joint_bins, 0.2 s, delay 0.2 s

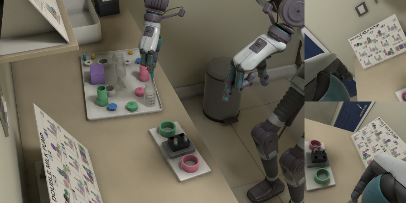R joints 126 63 -96 119 81 -55 23, 673 -187 207, -1 -1 -100, 79 61 -1, 0, tips 21 42 153, 24 71 155, 9 55 80. L joints 99 56 -34 120 69 -108 46, 645 295 413, 0 0 -100, -100 0 0, 83, tips 22 14 152, 22 -126 154, 8 -54 93. Torso joints 440. Base. Camera 1371 1058 1213, -38 -67 -64, -87 50 -1

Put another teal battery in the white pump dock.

130 106 128 129 109 111 176 1 128 128 128 128 128 128 128 128 128 128 128 128 128 128 128 128 179 128 128 128 128 128 128 128 128 128 128 128 128 128
